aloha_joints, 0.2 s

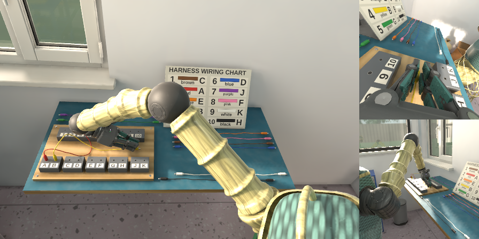R joints 126 -1 6 78 -31 -104 -24, 728 -280 61, -70 -52 -48, -61 79 4, 10. Torso joints 464. Base. Camera 204 245 931, 37 -62 -69, -81 -58 10
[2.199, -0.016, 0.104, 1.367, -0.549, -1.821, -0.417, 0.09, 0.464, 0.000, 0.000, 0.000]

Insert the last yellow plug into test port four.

[2.240, 0.028, 0.161, 1.379, -0.587, -1.790, -0.502, 0.00, 0.465, 0.000, 0.000, 0.000]
